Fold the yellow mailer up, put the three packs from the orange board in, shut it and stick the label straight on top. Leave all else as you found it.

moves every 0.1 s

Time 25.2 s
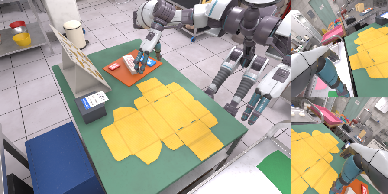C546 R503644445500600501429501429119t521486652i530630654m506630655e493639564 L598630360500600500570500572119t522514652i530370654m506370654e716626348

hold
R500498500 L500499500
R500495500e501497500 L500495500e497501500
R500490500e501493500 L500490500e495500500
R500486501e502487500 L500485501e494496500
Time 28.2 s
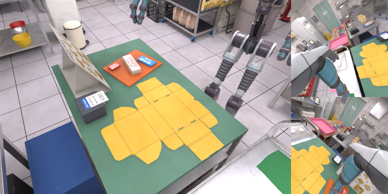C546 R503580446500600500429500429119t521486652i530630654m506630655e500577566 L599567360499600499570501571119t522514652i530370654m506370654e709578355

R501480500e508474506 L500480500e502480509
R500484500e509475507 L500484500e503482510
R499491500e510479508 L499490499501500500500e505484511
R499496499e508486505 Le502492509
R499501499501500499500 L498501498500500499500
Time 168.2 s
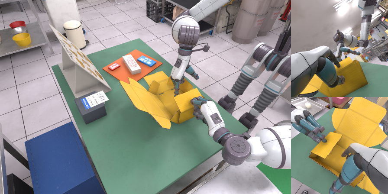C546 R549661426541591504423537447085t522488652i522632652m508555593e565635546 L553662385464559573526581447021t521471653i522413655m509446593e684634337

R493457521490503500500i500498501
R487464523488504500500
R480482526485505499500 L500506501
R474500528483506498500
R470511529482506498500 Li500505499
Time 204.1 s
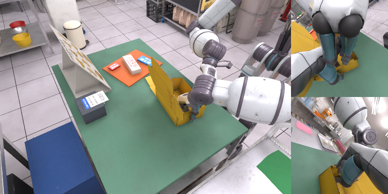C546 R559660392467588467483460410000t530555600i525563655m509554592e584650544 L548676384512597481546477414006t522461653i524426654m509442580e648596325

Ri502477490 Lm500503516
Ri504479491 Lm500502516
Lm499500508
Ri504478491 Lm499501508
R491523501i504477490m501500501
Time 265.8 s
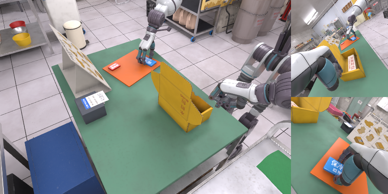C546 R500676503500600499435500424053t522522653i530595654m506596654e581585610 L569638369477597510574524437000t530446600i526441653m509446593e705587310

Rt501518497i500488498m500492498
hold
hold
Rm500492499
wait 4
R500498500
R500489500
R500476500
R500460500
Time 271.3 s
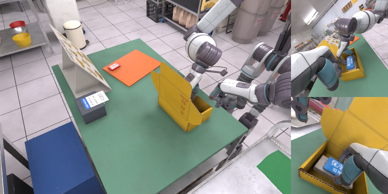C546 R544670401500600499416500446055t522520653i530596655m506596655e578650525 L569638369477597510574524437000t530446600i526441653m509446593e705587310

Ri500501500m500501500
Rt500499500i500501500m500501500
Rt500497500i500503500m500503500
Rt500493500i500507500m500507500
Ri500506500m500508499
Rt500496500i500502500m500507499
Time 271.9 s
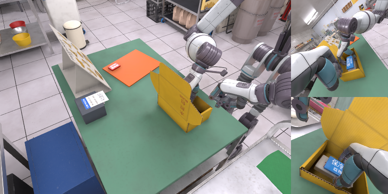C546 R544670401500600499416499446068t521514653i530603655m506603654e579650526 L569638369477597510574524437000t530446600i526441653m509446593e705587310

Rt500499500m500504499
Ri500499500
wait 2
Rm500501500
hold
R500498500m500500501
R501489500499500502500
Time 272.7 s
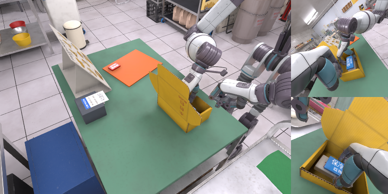C546 R544670401500600499416499446068t521514653i530602655m506604654e578650525 L569638369477597510574524437000t530446600i526441653m509446593e705587310

R503478500497500504500t500499500m501499501
R507467503495500507500m500498500
R509462507494499509500
R505464519495495509500e491491527
R497471532496490507500e486483545
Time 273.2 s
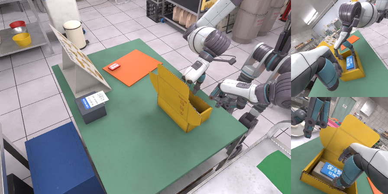C546 R546654404487599491419485444068t521514653i530602655m506603655e577649531 L569638368477597511574524437000t530446600i526441653m509446593e705587310

R485482541499486503500e483474560
R476493545501483499500e482465566
R470497545503481497500
R470500545503480496500
R469498544503481497500
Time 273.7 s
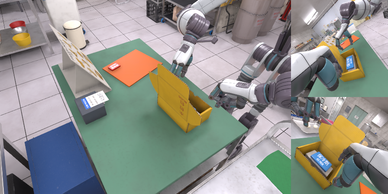C546 R536649426490599490439486422068t521513653i530602655m506603655e569630563 L569638369477597510574524437000t530446600i526441653m509446593e705587310

R468498543502481497500
R465500539502481497500
R461501535502481498500
R458502530502481499500
R455503527501481499500
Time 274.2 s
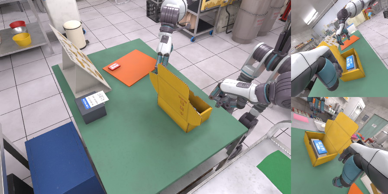C546 R518649446496600492469491405068t521513653i530602655m506603655e564608582 L569638369477597510574524437000t530446600i526441653m509446593e705587310

R454504526501481499500
R454504526501482500500
R455503526502482500500
R456504526502481500500
R456504525502481500500
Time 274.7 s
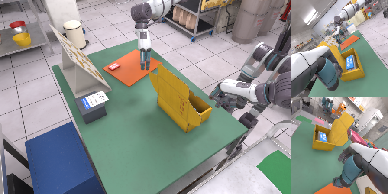C546 R496651461499600493503493400068t521513653i530602655m506603655e559603580 L569638369477597510574524437000t530446600i526441653m509446593e705587310

R456504524503481500500
R456504524503481501500
R456504524503481501500
R456505525503482501500
R455504525503482501500
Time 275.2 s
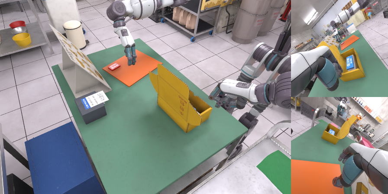C546 R473653475500600495537495407068t521513653i530602655m506603655e549603564 L569638369477597510574524437000t530446600i526441653m509446593e705587310

R456505525504481501500
R457506524504481501500
R464510520504485501500
R471515515504488501500
R477519513504490501500
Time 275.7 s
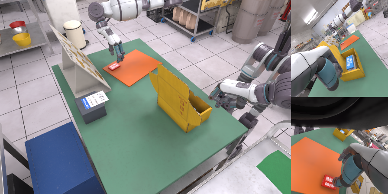C546 R454657487501600497562497422068t521513653i530602655m506603655e537595539 L569639369478597510574524437000t530446600i526441653m509446593e705587310

R484523509504493501500
R492525505503496501500
R497518501
hold
hold
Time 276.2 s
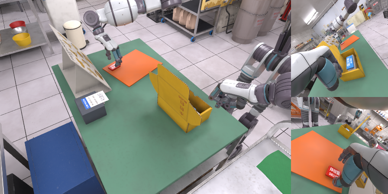C546 R449666489501600498568498426068t521513653i530602655m506603655e533590524 L569638369477597510574524437000t530446600i526441653m509446593e705587309

hold
hold
hold
R498508501501498500500t500504500i500496500m500496500
R498515503500497500500t500505500i500495500m500495500
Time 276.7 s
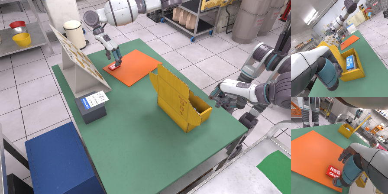C546 R449667490500600500568499427067t521514653i530601655m506602655e533589521 L569638369477597510574524437000t530446600i526441653m509446593e705587310

R500513501500497500500t500503500i500499500m500499500
R501506501t500512499i500493499m500496499
R500501501t500501500i500499500m500498500
Rt500505500i500495500m500496500
Rt500496500i500502500m500501500
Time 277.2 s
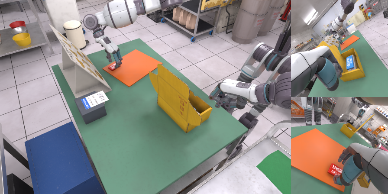C546 R449670491500600499570499429054t521521653i530596654m506597655e531586512 L569638369477597510574524437000t530446600i526441653m509446593e705587310

Rm500501500
Rt500497500
hold
R501505500e501509507 L500504501e500512502
R503516501501500499500e502533521 L501513502501500499500e501537507
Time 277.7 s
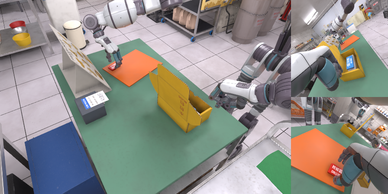C546 R449671490500600500570500429058t521519653i530597654m506597655e532587513 L569639368477597510574524437000t530446600i526441653m509446593e705589310

R503524503e504554529 L501522502e501556510
R498519503e504557525 L500519500e501558510
R499501500500500500500 L498500499500500500500e500496499
L504523503
hold
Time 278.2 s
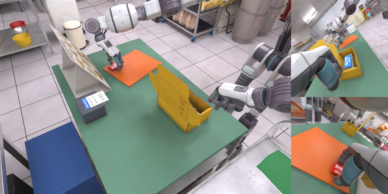C546 R451676491502600501570500429058t521518653i530597654m506597654e533596518 L569644369479597512574523437000t530446600i526441653m509446593e705599312

hold
hold
Rt500502500m500499500
Rt500505500i500496500m500496500
Rt500509500i500493500m500492500
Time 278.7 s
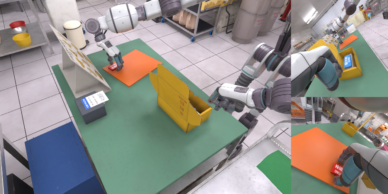C546 R451676491502600501570500429057t522518653i530596654m506596654e533596518 L569644369479597512574524437000t530446600i526441653m509446593e705599312

Rt500512500i500490500m500490500
Rt500512500i500489500m500489500
R501502499t500511500i500490500m500495500
Rt500501499i500501500m500501500
Rt500509498i500498499m500499499
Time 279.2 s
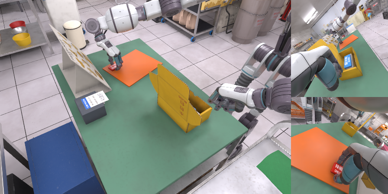C546 R451676491502600502570500429042t522524654i530586655m506586655e533597519 L569644369479597512574524437000t530446600i526441653m509446593e705599312

Rt501516496i500494498m500497498
Rt501519497i500491498m500495499
Rt501519497i500490498m500494499
Rt501518497
Ri500489498m500493499
Rm500493498
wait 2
R500501500
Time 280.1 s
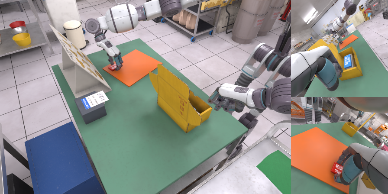C546 R451676491502600501570500429040t522526653i530586654m505586654e533597519 L569644369479597512574524437000t530446600i526441653m509446593e705599312

R501493499
R502482499
R506469497499500500500
R513461493
R523462488
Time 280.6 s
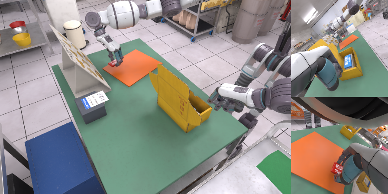C546 R453665489502600501570500429040t522526653i530586654m505586654e536602530 L569644369479597512574524437000t530446600i526441653m509446593e705599312

R532467481499501500500
R540475474499502499500e515517536
R545486471499503499500e515515533 L500501500
R547492470499503499500e517517525
R548496469498503499500e517521518
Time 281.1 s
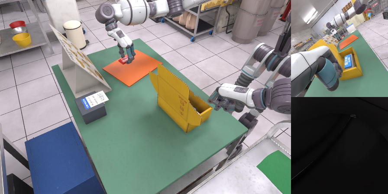C546 R471654477500600502568501427039t522526653i530586654m505586654e545611547 L569644369479597512574524437000t530446600i526441653m509446593e705599312

R548496468498504499500e516520514
R548497468498504499500e515518511
R548495468498503499500
R548496468499503499500
R548497468499503499500
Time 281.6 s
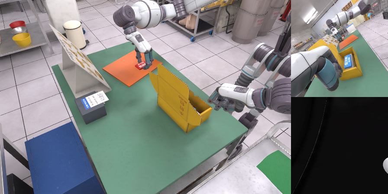C546 R497651458500600501563501422039t522526653i530586654m505586654e552620552 L569644369479597512574524437000t530446600i526441653m509446593e705599312

R547496468499503499500
R547497466499503499500
R545499463499503499500
R541500460
R537501457499502499500
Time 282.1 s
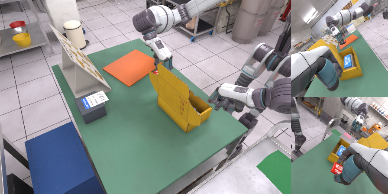C546 R520650439500600500559500419039t522526653i530586654m505586654e556628548 L569644369479597512574524437000t530446600i526441653m509446593e705599312

R534502455
R533503453499502500500
R532503453
R531503453499501500500
R529502458
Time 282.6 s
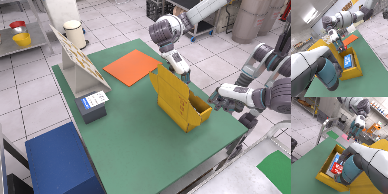C546 R537652414500600500557500418039t522526653i530586654m505586654e557634530 L569644369479597512574524437000t530446600i526441653m509446593e705599312

R524503466499501500500
R515501478
R506500490
R501500498
hold
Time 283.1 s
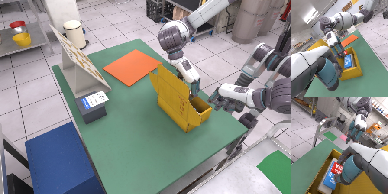C546 R543652403500600500556500417039t522526653i530586654m505586654e558636522 L569644369479597512574524437000t530446600i526441653m509446593e705599312

hold
R500508500
R501516500
R502523500
R502523499
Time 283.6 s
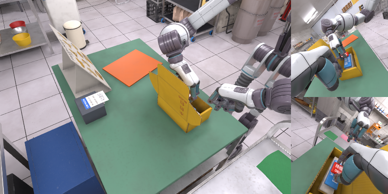C546 R544658403500600499556500417039t522526653i530586654m505586654e559638523 L569644369479597512574524437000t530446600i526441653m509446593e705599312

R501521499
R500516500
R500511500
R501509500
R501506500
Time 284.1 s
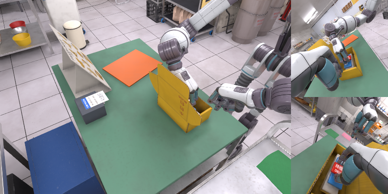C546 R544666403500600499556500417039t522526653i530586654m505586654e562640524 L569644369479597512574524437000t530446600i526441653m509446593e705599312

hold
hold
Rt501509499i499495499m501497499
Rt501500500i500500501m500499500
Rt500499500i500501500m500501500
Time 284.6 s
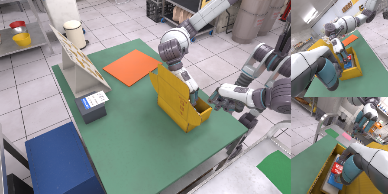C546 R544666403500600500556500417041t522525653i530587655m506587655e562640524 L569644369479597512574524437000t530446600i526441653m509446593e705599312

hold
Rt500499500i500502500m500501500
Rm500501500
Rt500495500i500506500m500505500
Rt500491500i500511500m500510500
Rt500489500i500513500
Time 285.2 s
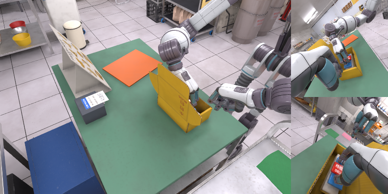C546 R544666403500600500556500417053t522521653i530595655m505595655e562640524 L569644369479597512574524437000t530446600i526441653m509446593e705599312

Rt500489500i500511500
Rt500492500i500507500
Rt500494500
hold
Rt500502500i500498500
R499497501t500505500i500498500
